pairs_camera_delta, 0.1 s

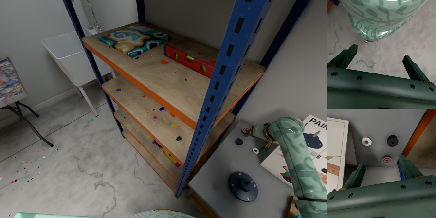R 439 136 649, 17 34 93, -92 -29 27, 81. L -249 664 677, 24 71 66, -37 69 -62, 110. Base. Camera 1491, 0 -66 -75

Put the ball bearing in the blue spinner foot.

R: position x=+14 y=-14 z=+46 rotation rx=+0.1 ry=+0.0 rz=-0.1 grip=-21 | L: position x=+0 y=+0 z=+0 | base forward=+0 left=+0 turn_left=+0.0
